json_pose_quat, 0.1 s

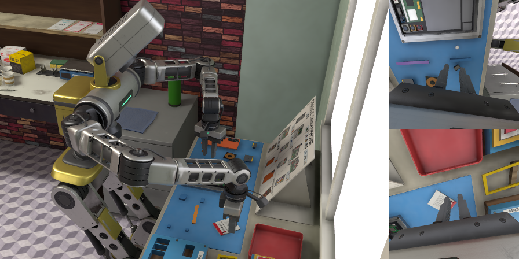R 545 -242 55, 0 0 -100, -2 -100 0, 18. L 386 126 49, 1 0 -100, -96 27 -1, 26. Base. Camera 658 -1200 994, -21 82 -53, 97 26 2
{"right": {"position": [0.545, -0.242, 0.055], "rotation": [0.001, -1.000, 0.010, -0.002], "gripper": 0.018}, "left": {"position": [0.386, 0.126, 0.049], "rotation": [0.003, -0.603, 0.798, -0.003], "gripper": 0.026}, "base": [0.000, 0.000, 0.000]}

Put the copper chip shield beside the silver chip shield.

{"left": {"position": [0.358, 0.177, 0.038], "rotation": [0.002, -0.553, 0.833, 0.001]}}
